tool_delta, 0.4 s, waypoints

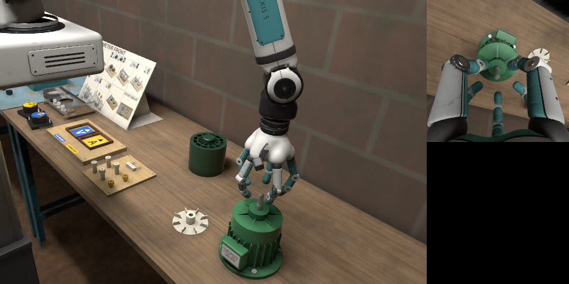R 151 449 626, 0 100 0, -23 0 97, 65, tips 0 -41 146, 38 -12 146, 24 32 146, -23 33 146, -38 -13 146. Base. Camera 1437, 4 48 88, 100 -9 0

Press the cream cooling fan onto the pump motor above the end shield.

R535548497500500500512t500495501i505498500m504505501r497504501l494499501 B500500500
